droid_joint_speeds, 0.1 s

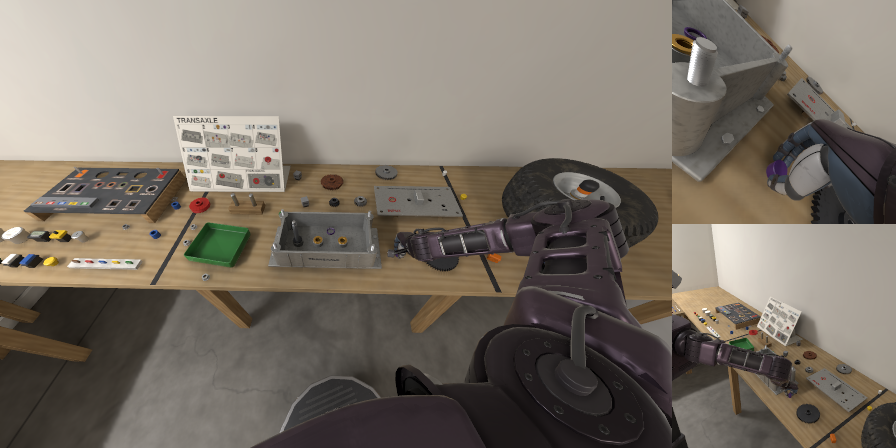R joints 69 68 -119 99 13 -40 106, 438 -370 30, 0 0 -100, 93 -36 0, 16, tips 13 24 105, 20 52 106, 5 53 105, -8 34 50, -18 33 45. Torso joints 804. Base. Head -20 50. Camera 124 -30 671, 60 -22 -77, -34 -94 0

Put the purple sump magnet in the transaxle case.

[0.52, 0.41, 0.04, 0.53, 0.60, -0.26, -0.71, 0.99, 0.000, 0.000, 0.000, 0.000, 0.000, 0.000, 0.000, 0.000, 0.000, 0.001, -0.001, -0.015, -0.002, 0.011, -0.015, 0.000, 0.000, 0.000, 0.00, 0.00, 0.00]
